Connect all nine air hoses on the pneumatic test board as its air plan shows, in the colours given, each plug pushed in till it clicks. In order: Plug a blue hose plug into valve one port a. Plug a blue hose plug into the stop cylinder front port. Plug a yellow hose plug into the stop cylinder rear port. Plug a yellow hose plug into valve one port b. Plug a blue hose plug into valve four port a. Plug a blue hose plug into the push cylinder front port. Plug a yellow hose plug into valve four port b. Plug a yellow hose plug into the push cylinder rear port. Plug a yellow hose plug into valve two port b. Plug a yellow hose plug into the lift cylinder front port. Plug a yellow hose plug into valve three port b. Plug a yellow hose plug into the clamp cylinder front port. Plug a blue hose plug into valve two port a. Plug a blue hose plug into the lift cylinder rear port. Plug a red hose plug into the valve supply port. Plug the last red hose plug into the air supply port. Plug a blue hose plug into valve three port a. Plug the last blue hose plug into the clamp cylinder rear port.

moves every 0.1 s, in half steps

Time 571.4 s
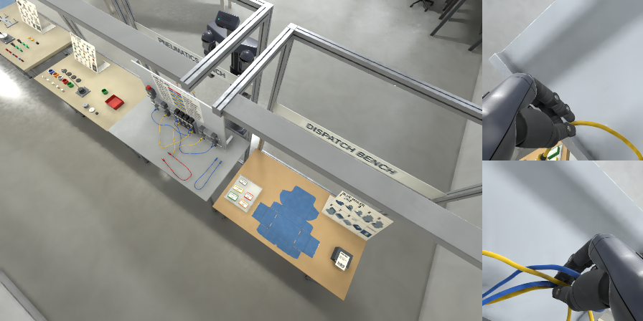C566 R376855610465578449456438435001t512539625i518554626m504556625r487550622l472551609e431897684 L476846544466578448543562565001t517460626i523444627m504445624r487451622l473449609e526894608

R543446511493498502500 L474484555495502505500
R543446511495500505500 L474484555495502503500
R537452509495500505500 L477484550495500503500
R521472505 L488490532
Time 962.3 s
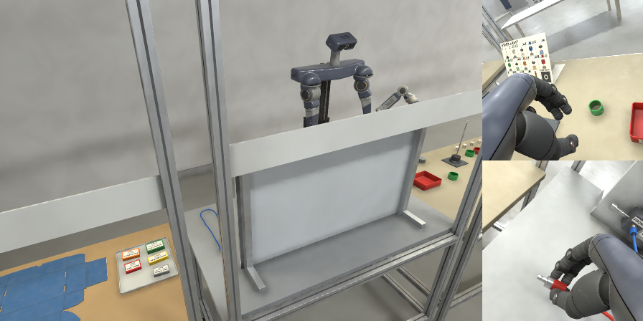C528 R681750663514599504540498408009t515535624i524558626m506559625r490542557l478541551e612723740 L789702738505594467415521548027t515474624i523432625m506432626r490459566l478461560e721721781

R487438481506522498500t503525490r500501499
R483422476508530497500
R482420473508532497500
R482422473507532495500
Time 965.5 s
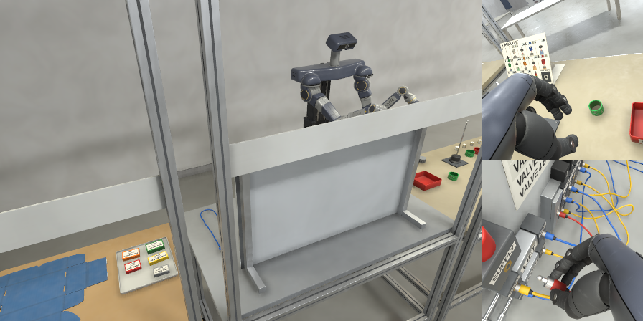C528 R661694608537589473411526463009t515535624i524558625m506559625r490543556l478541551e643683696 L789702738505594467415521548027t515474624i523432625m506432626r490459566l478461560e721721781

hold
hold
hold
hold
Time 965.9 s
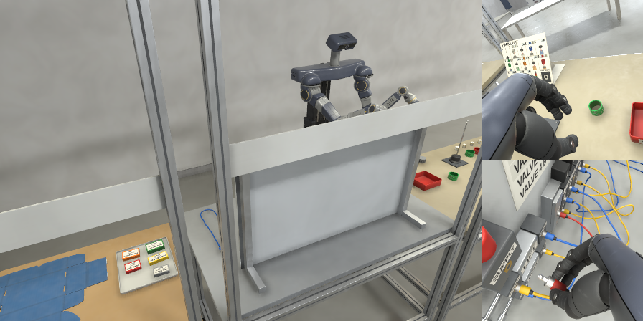C528 R661694608537589473411526463009t515535624i522558625m505559625r490543556l478541551e643683696 L789702738505594467415521548027t515474624i523432625m506432626r490459566l478461560e721721781

R497500503502500499500
hold
hold
Rt504525490i499486495
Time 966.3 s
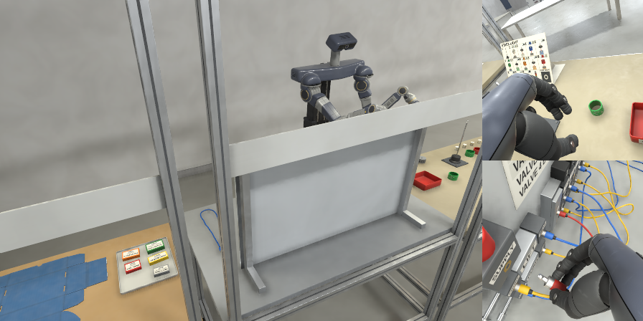C528 R661695608537589473411526463009t515535624i522558625m505559625r490543556l478541551e643683696 L789702738505594467415521548027t515474624i523432625m506432626r490459566l478461560e721721781

hold
hold
hold
hold
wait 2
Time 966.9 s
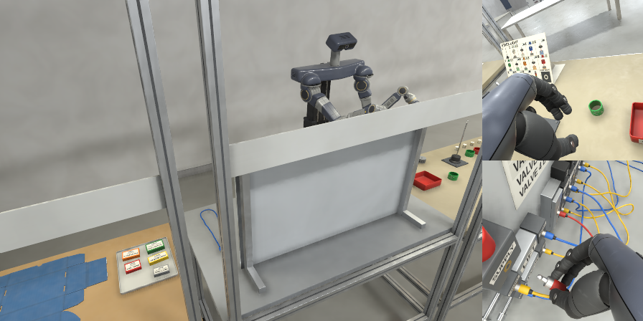C528 R661695608537589473411526463009t515535624i524558626m506559625r490543556l478541551e643683696 L789702738505594467415521548027t515474624i523432625m506432626r490459566l478461560e721721781

R505496485508498504500
R510492469517496507500
R511492466513496506500
R510496469
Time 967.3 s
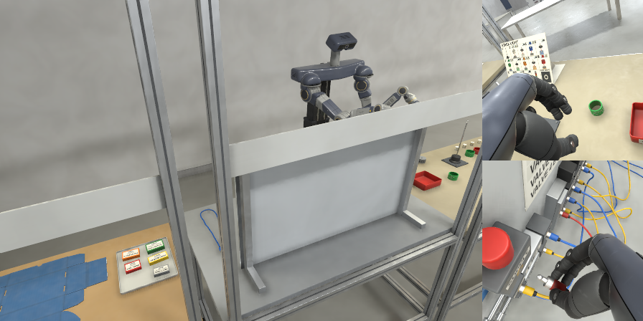C528 R664694603534592481411526463009t515535624i524558626m506559625r490543556l478541551e643672690 L789702738505594467415521548027t515474624i523432625m506432626r490459566l478461560e721721781

R508498476
R504496482
R504498488
R503498490
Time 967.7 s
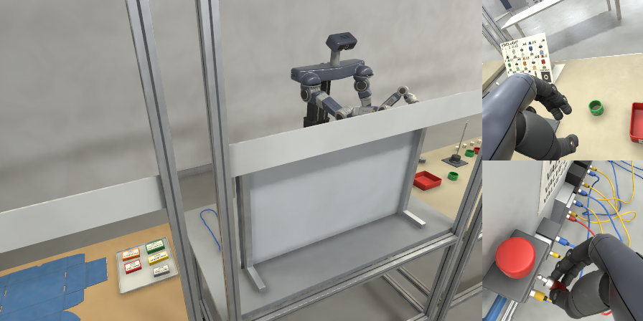C528 R666694598534592482411526463009t515535624i524558626m506559625r490543556l478541551e643665687 L789702738505594467415521548027t515474624i523432625m506432626r490459566l478461560e721721781

hold
Rt503524490i497486494
hold
hold
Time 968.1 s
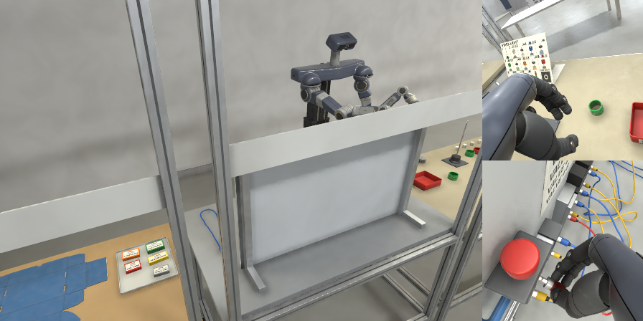C528 R666694598534592482411526463006t515536624i523557625m505558624r490543556l478541551e642663687 L789702738505594467415521548027t515474624i523432625m506432626r490459566l478461560e721721781

hold
hold
R496496499
R495492498
R495488498
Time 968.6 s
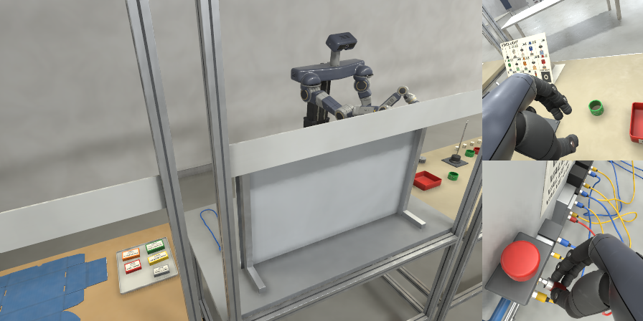C528 R666693597534592482411526463006t514536624i523556625m505558624r490543556l478541551e642663687 L789702738505594467415521548027t515474624i523432625m506432626r490459566l478461560e721721781

R495488498
R497488497
R497494499t503515493i499493497m500496498
R500496494i499492497
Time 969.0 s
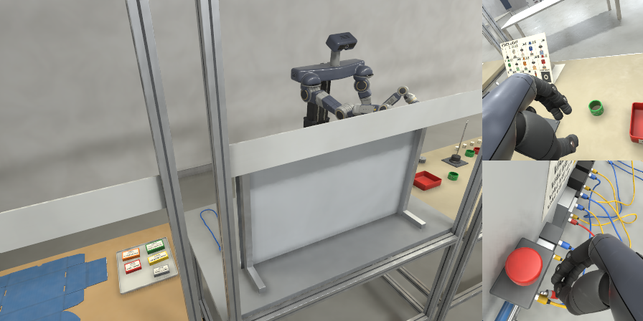C528 R666692596534592481411526463000t515546621i522552623m505552622r490543556l478541551e642660686 L789702738505594467415521548027t515474624i523432625m506432626r490459566l478461560e721721781

R503498490t500496503i501501502m501502504r500498510l501498508
R502498495i501500502
Rt500497503i501498501m501500503
Rt500500501i500499500m500499500
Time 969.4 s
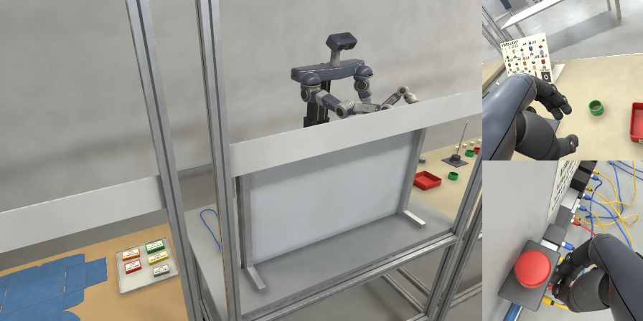C528 R667691595534592482411526463000t515541624i524552626m506553626r490541566l479539559e641655685 L789702738505594467415521548027t515474624i523432625m506432626r490459566l478461560e721721781

Rt502511496i499494497m500494497r500500499l500500499
Rt503521491i497489496m499489495r500500497l500500497
Rt503524489i497488495m499488494r500500498l500500498
R496498506t502513493i498495497m499495496
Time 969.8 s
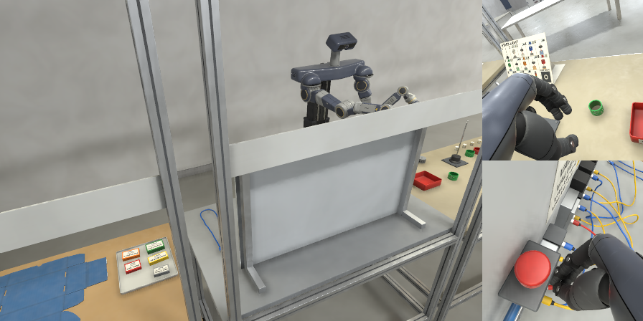C528 R667691594534592481411526463000t515545623i523551625m506550625r490540564l479539557e641655685 L789702738505594467415521548027t515474624i523432625m506432626r490459566l478461560e721721781

R493500509t501496499i500506499m500508499r500500501l500500502
Rt500483501i501515501m500513500r500500502
Rt500482502i500511501m500513502r500500502
Ri500510501m500510502l500500501
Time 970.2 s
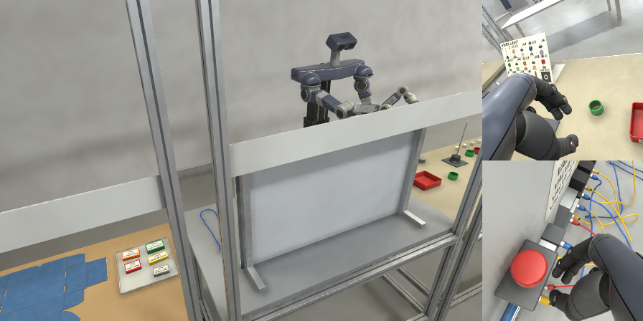C528 R666692595534592481411526463018t515530624i524563626m506563625r490540565l478539559e641657685 L789702738505594467415521548027t515474624i523432625m506432626r490459566l478461560e721721781

hold
Ri500503500
hold
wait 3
R496498506
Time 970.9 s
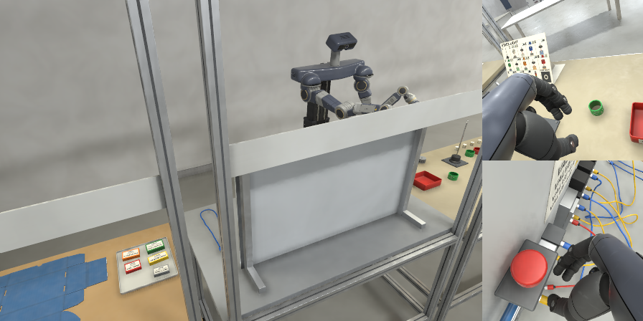C528 R666692595534592481411526463025t515527624i524567626m506567625r490540566l478539559e641657685 L789702738505594467415521548027t515474624i523432625m506432626r490459566l478461560e721721781

hold
hold
hold
R481498519t500501500i500499500m500499500
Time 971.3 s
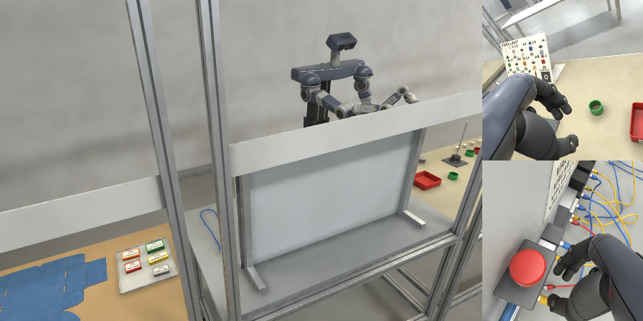C528 R666691595534592481411526463025t515527624i524567626m506567625r490540566l478539559e642658685 L789702738505594467415521548027t515474624i523432625m506432626r490459566l478461560e721721781

R465498538
R456506550
R443522554501496497500
R434542553501492496500
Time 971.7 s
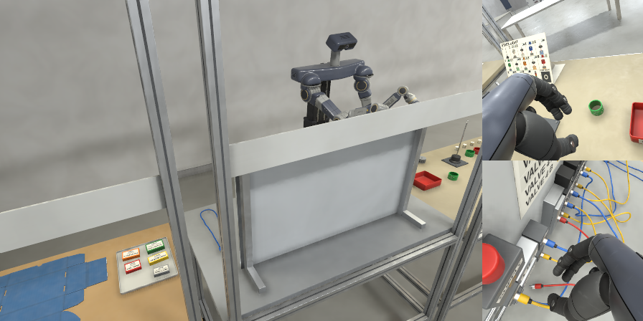C528 R657693605535592482411527462023t515528624i524566626m506566625r490540566l478539559e641677691 L789702738505594467415521548027t515474624i523432625m506432626r490459566l478461560e721721781

R433560543501488496500
R437574531502486495500
R438580524502484493500
R442580523500484494500
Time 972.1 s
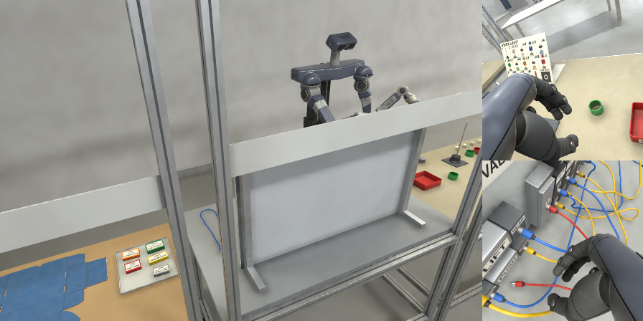C528 R644708612541590486417531453023t515528624i524566626m506566625r490540566l478539559e634695699 L789702738505594467415521548027t515474624i523432625m506432626r490459566l478461560e721721781

R442578523500484494500
R442578523502484493500
R440578523502486493500
R444576522502486495500
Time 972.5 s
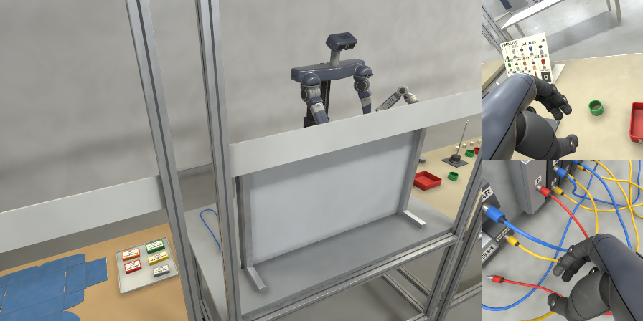C528 R632726617547588492425535444023t515528624i524566626m506566625r490540566l478539559e626707707 L789702738505594467415521548027t515474624i523432625m506432626r490459566l478461560e721721781

R452566519502488495500
R463550515501490496500
R480524509
R495506504
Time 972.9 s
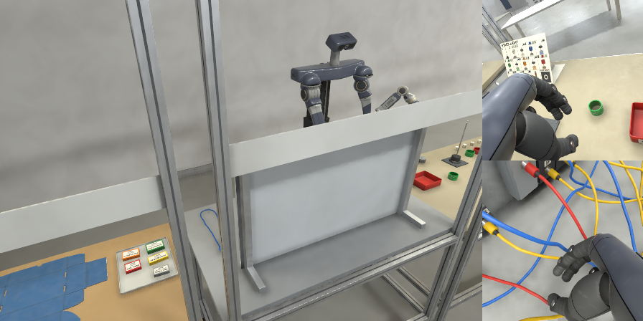C528 R624737620550586496430538439023t515528624i524566626m506566625r490540566l478539559e621712712 L788701738505594467415521548027t515474624i523432625m506432626r490459566l478461560e721721781

hold
hold
R498498501
hold
R498498501
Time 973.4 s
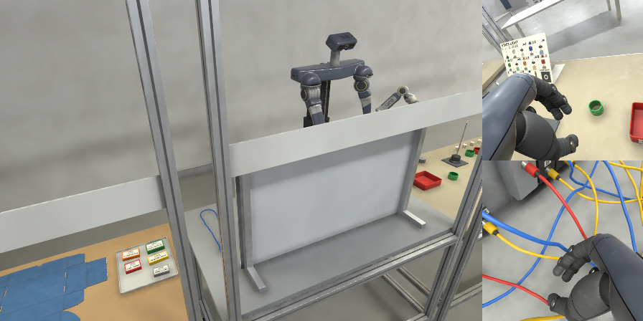C528 R624737620550587496430537439023t515528624i524566626m506566625r490540566l478539559e621712712 L789702738505594467415521548027t515474624i523432625m506432626r490459566l478461560e721721781

R500498500
hold
hold
R509520501
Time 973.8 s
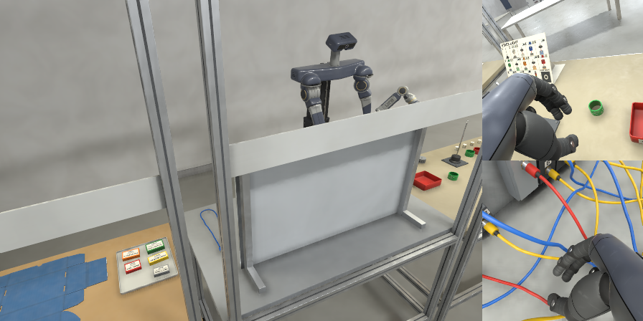C528 R625737620550587496430537439023t515528624i524566626m506566625r490540566l478539559e621712712 L789702738505594467415521548027t515474624i523432625m506432626r490459566l478461560e721721781

R521540499
R525546500
R525544500
R521542499
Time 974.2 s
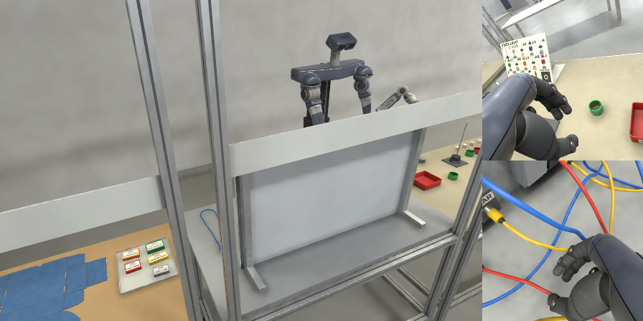C528 R630746619550587496430538439023t515528624i524566626m506566625r490540566l478539559e621713714 L789702738505594467415521548027t515474624i523432625m506432626r490459566l478461560e721721781

R516534498
R511518500
hold
hold
hold
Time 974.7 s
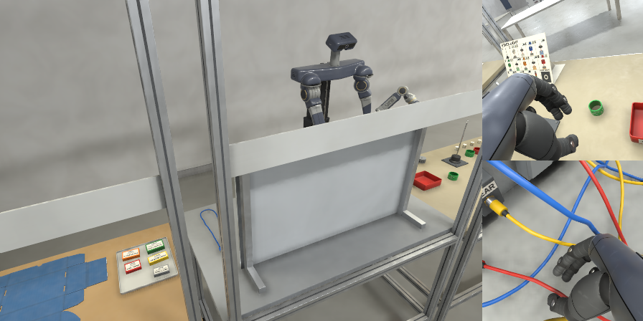C528 R632751619550587496430537439023t515528624i524566626m506566625r490540566l478539559e622714715 L789702738505594467415521548027t515474624i523432625m506432626r490459566l478461560e721721781

R502510499503500501500
R508522499506500504500
R512526498506502506500
R510524499506502506500
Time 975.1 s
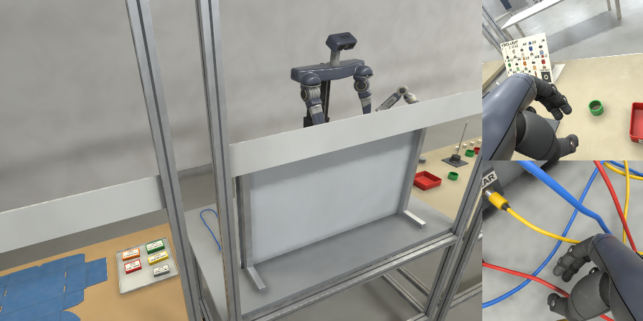C528 R633754619548588498429538440023t515528624i524566626m506566625r490540566l478539559e622712713 L789702738505594467415521548027t515474624i523432625m506432626r490459566l478461560e721721781

R504514501
hold
R498498501500500500500
hold
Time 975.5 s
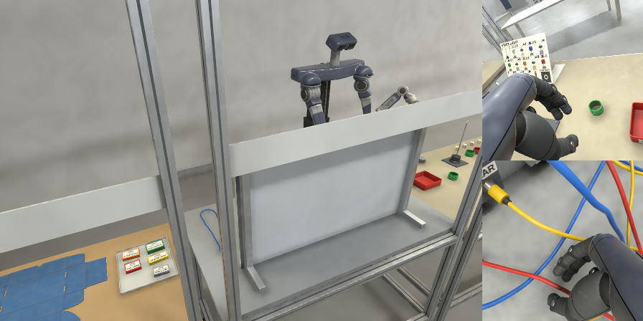C528 R635757618546589500428538442023t515528624i524566626m506566625r490540566l478539559e623712713 L789702738505594467415521548027t515474624i523432625m506432626r490459566l478461560e721721781

hold
R503502501508500506500
R506504500515500512500
R504504501512500509500
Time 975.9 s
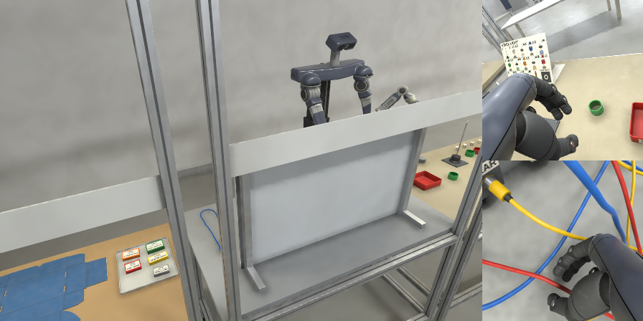C528 R635757618544590504427538443023t515528624i524566626m506566625r490540566l478539559e624709709 L788701738505594467415521548027t515474624i523432625m506432626r490459566l478461560e721721781

hold
hold
hold
hold
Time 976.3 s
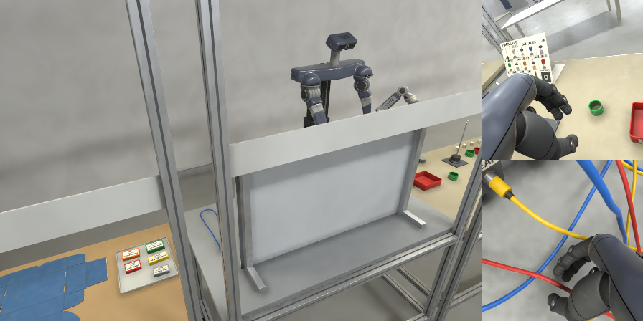C528 R635758618541591507426538444023t515528624i524566626m506566625r490540566l478539559e624709708 L789702738505594467415521548027t515474624i523432625m506432626r490459566l478461560e721721781

hold
R501500502
hold
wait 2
Rt500505500i500495500m500495500
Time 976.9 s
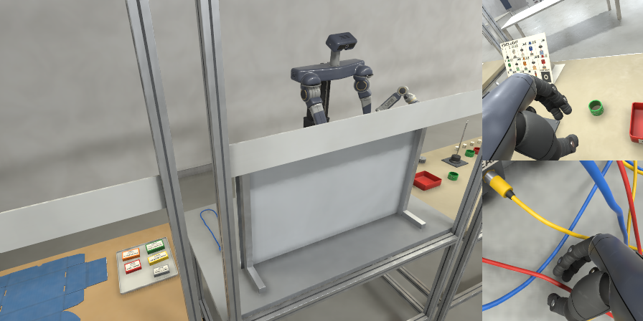C528 R636758619541591507426538444023t515528624i524566626m506566625r490540566l478539559e624709708 L789702738505594467415521548027t515474624i523432625m506432626r490459566l478461560e721721781

hold
Ri500494500m500494500
Rt500504500i500494500m500494500
Rt500504500i500494500m500494500
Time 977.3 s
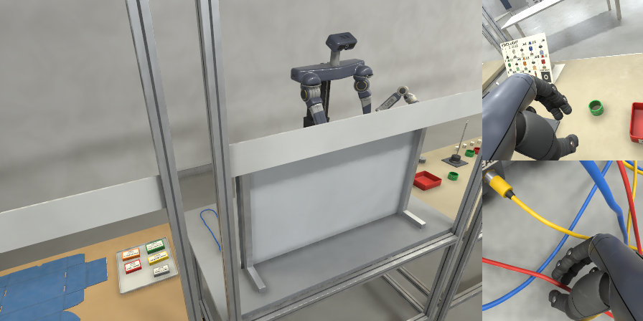C528 R636758619541591507426538444012t515533624i524560626m506560626r490540566l478539559e624709708 L789702738505594467415521548027t515474624i523432625m506432626r490459566l478461560e721721781

Rt500504500i500494500m500494500
Rt500504500i500494500m500494500
Rt500504500i500495500m500495500
Rt500504500
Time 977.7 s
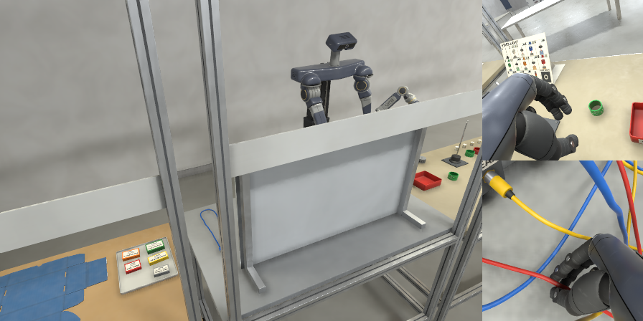C528 R636758619541591507426538444000t515537625i524553626m506552626r490540566l478539559e624709708 L789702738505594467415521548027t515474624i523432625m506432626r490459566l478461560e721721781

Rt500505500i500494498m500494499
Rt500506500
Rm500498499
Rt501515494i497492497m499494496r500500499l501500499
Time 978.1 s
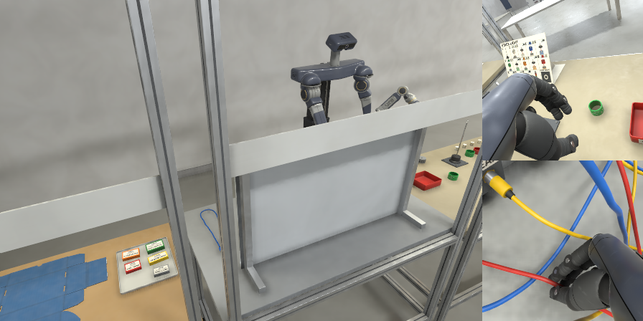C528 R636758619541591507426538444000t515538626i525551626m507549626r490540566l478539559e624709708 L789702738505594467415521548027t515474624i523432625m506432626r490459566l478461560e721721781

Rt502527489i495486495m498488493r500500497l501500497
Rt504534482i493482492m497484490
Rt504533483r500500497
R497496503t504532484r500500497l501500498
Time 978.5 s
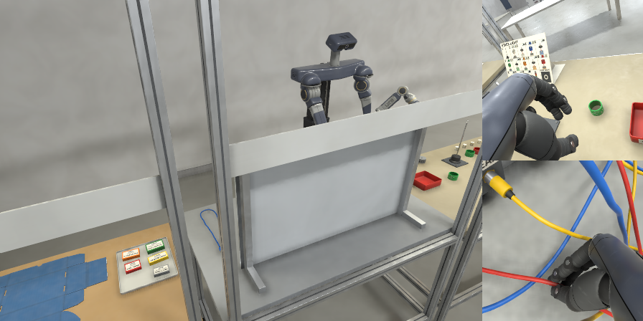C528 R636758619541591507426538444000t515541625i525549625m507547624r490540563l479539556e624709708 L789702738505594467415521548027t515474624i523432625m506432626r490459566l478461560e721721781

R492486507m498487493l501501498
R488476513497500499500t504532484r500500497l500501498
R481466517r500500497l500500498
R478458521497500499500l500500498
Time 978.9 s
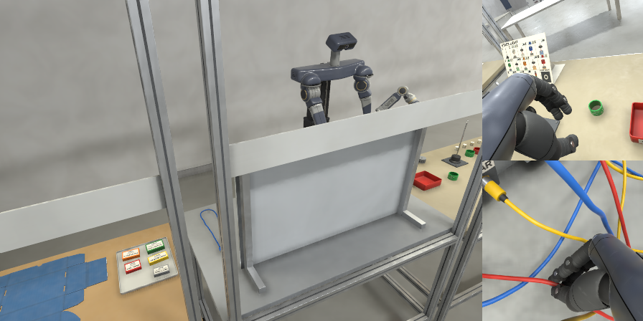C528 R633753621541591506426537444000t515541625i525549625m506546624r490540559l479540554e624710711 L789702738505594467415521548027t515474624i523432625m506432626r490459566l478461560e721721781

R476454521497502499500r500501497l500501498
R480460520499502496500l500501498
R488476513499500498500
R493492505r500501499l500501499
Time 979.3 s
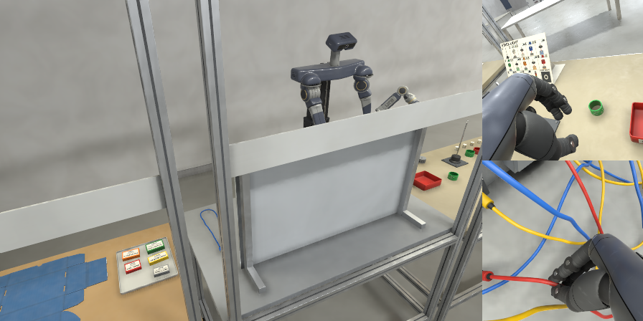C528 R629746624543590504426537444000t515541625i525549625m506546624r490541557l479541551e623712713 L789702738505594467415521548027t515474624i523432625m506432626r490459566l478461560e721721781

hold
Rr499502499
hold
hold
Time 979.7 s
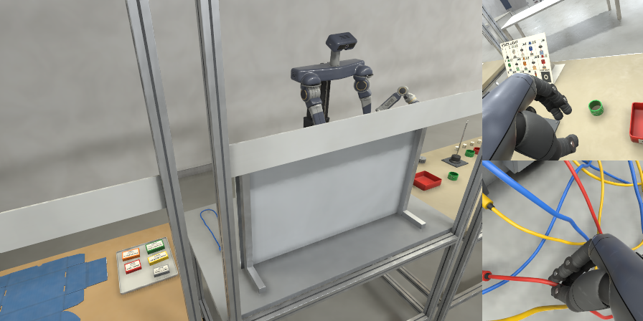C528 R629746624542590504426537444000t515541625i525549625m506546624r490542556l478542551e623712713 L789702738505594467415521548027t515474624i523432625m506432626r490459566l478461560e721721781

hold
hold
hold
hold
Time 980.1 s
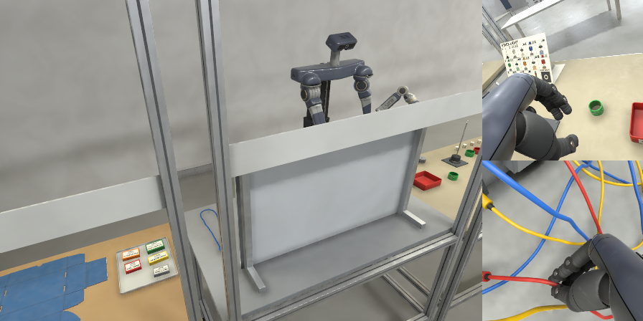C528 R629746624542590504426537444000t515541625i525549625m506546624r490543556l478542551e623712713 L789702738505594467415521548027t515474624i523432625m506432626r490459566l478461560e721721781

hold
hold
hold
hold
